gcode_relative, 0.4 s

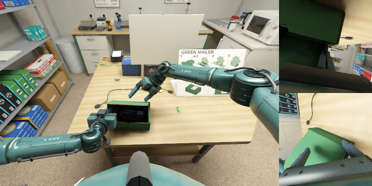R 560 3 112, -9 61 -78, 34 -72 -60, 106. L 485 150 106, 93 -4 -36, 4 100 -2, 2. Base. Head 0 43. Camera 112 0 562, 73 0 -68, 0 -100 0

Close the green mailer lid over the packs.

T1 G91 G1 X-12.7 Y5.3 Z-14.3 A-3.7 B-1.9 C5.6 S105.5
T2 G91 G1 X-2.7 Y0.0 Z-6.5 A-0.3 B-4.2 C-0.3 S20.2
